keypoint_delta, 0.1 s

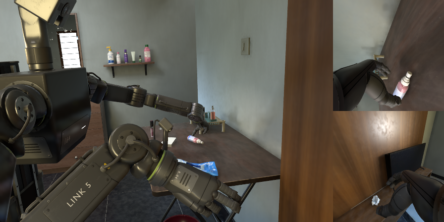R 85 270 432, 52 71 48, 67 0 -74, 56, tips 13 5 104, 20 74 105, 5 73 105, -8 34 55, -18 33 50. L 150 426 1304, -33 81 49, -83 0 -56, 61, tips 13 -3 104, 20 -76 105, 5 -77 105, -8 -34 55, -18 -32 50. Base. Camera 1252, -1 22 98, 100 6 0

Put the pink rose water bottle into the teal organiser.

R500500500503500497497500504t500499500i500500500m500500500r500500500l501500500 L492522510507500506490500495t500494500i500505500m500505500r500500500l500500499 B500500500
